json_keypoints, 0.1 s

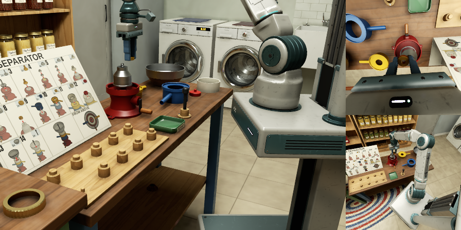R 525 -220 214, -1 0 -100, 44 90 -1, 30. Base. Camera 452 1053 451, -7 -94 -34, -100 6 3
{"arm": {"points": [525.9, -219.3, 334.2, 513.7, -242.4, 214.4, 535.7, -197.0, 214.0]}, "base": [0.0, 0.0, 0.000]}

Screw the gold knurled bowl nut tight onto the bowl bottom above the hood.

{"arm": {"points": [532.6, -204.9, 331.6, 523.3, -225.4, 211.7, 539.8, -184.0, 211.6]}}
